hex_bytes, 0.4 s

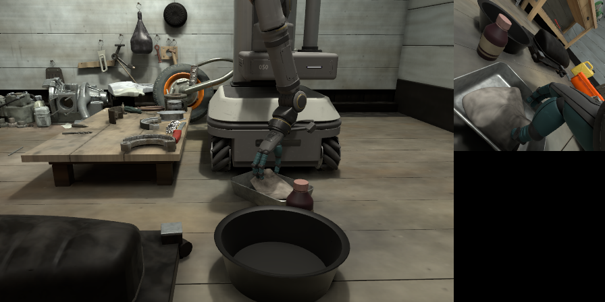R 116 340 892, 0 100 0, -74 0 -67, 53, tips 13 5 104, 17 72 105, 4 72 105. Camera 406, 0 30 95, 100 0 0

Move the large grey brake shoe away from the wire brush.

79F85E36A80180669F5A1800800800800800800800800800
